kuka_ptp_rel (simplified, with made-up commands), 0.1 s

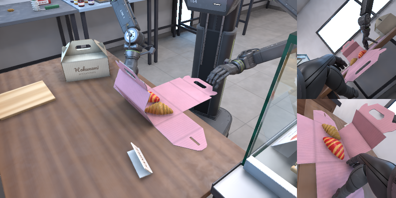R joints 90 29 -126 89 42 -33 77, 587 -100 12, 3 1 -100, 94 34 3, 81, tips 13 -11 103, 18 87 105, 3 90 105, -11 90 102, -23 85 87. L joints 20 68 -84 124 -74 -52 121, 387 177 17, 66 -26 -71, -66 26 -70, 66, tips 12 0 104, 18 -79 105, 3 -79 105, -10 -79 102, -23 -80 90. Torso joints 711. Base. Camera 1209 402 539, -66 -45 -60, -56 83 -1

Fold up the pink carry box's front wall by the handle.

L: GRIP(66.3)
